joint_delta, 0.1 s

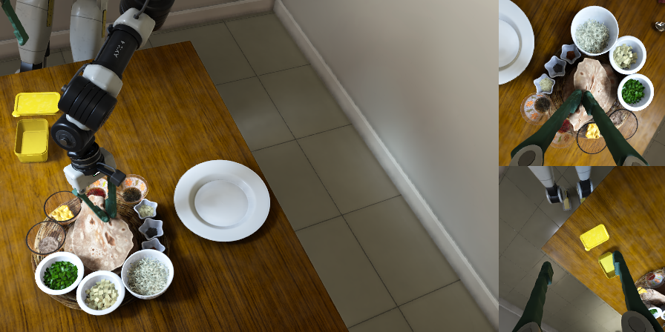R joints 118 -5 -103 111 -75 1 -154, 353 33 247, 0 0 -100, 0 100 0, 124. L joints 88 27 -69 43 -72 -37 -29, 708 434 112, 17 24 -96, 82 -57 0, 3. Torso joints 515. Camera 1305 736 1202, -60 -1 -80, -19 97 13

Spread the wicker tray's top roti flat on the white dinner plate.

R500500500501500500500500 L524502511513457493522502
